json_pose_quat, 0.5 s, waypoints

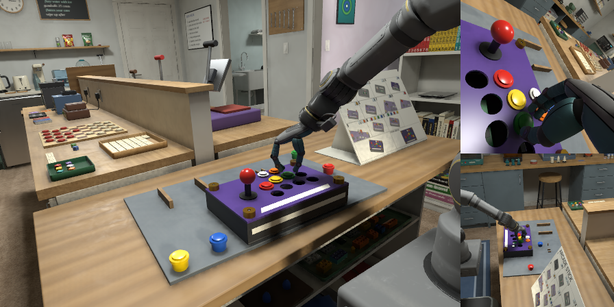R 449 47 92, 0 0 -100, 81 58 0, 21, tips 13 22 105, 20 56 106, 6 55 105. Base. Camera -61 498 358, 82 -47 -31, -51 -86 -6
{"arm": {"position": [0.449, 0.047, 0.092], "rotation": [0.000, -0.457, -0.889, 0.000], "gripper": 0.021, "thumb": [0.013, 0.022, 0.105], "index": [0.020, 0.056, 0.106], "middle": [0.006, 0.055, 0.105]}, "base": [0.000, 0.000, 0.000]}

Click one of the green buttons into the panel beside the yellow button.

{"arm": {"position": [0.450, 0.046, 0.083], "gripper": 0.009, "thumb": [0.014, 0.031, 0.102], "index": [0.020, 0.050, 0.104], "middle": [0.006, 0.050, 0.104]}}
